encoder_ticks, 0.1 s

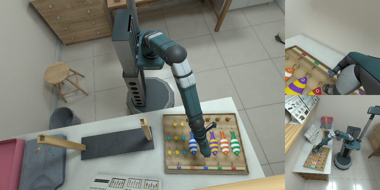R joints 64 52 85 1 25, 393 -620 895, 29 -2 -96, 11 -99 5, 11, tips 15 28 124, 15 65 125, 6 44 74. Torso joints 648. Base. Camera 123 -708 1908, -11 39 -91, 99 5 -10
2777,2634,3010,2060,2335,11,15,28,124,15,65,125,6,44,74,648,0,0,2048

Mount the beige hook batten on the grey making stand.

2779,2645,2990,2072,2335,12,15,28,124,15,66,125,6,44,75,648,0,0,2048
